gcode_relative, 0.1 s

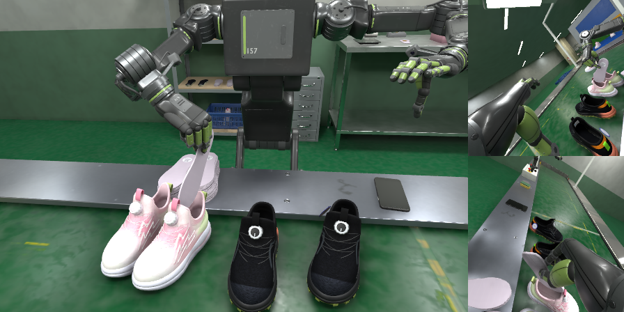R 518 -132 199, -18 6 -98, 34 94 -1, 0, tips 15 39 124, 17 54 126, 6 45 64, -10 43 57, -22 41 52. L 471 307 295, 45 -44 -77, -54 56 -63, 96, tips 15 36 106, 21 -130 107, 4 -130 108, -13 -131 104, -31 -124 84. Camera 1147 40 513, -88 -13 -46, -13 99 -3

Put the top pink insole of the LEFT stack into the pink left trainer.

T1 G91 G1 X-7.6 Y2.2 Z1.4 A-0.7 B-2.4 C1.3 S0.0
T1 M100 (thumb) 1.5 0.8 0.3
